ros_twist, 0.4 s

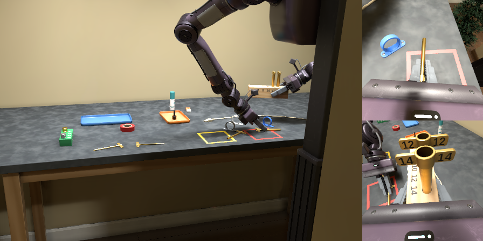R 434 -93 141, 29 80 -53, 94 -34 -1, 50. L 313 9 16, -12 -73 -67, -99 16 0, 9. Base. Camera -1085 796 543, 91 -27 -31, -27 -96 2

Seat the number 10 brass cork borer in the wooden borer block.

right_twist: {linear: {x: 0.000, y: 0.000, z: 0.000}, angular: {x: 0.00, y: 0.00, z: 0.00}}
right_gripper: {position: 0.040}
left_twist: {linear: {x: -0.023, y: 0.012, z: 0.084}, angular: {x: 0.04, y: 0.13, z: 0.13}}
left_gripper: {position: 0.000}
cmd_vel: {linear: {x: 0.000, y: 0.000}, angular: {z: 0.000}}
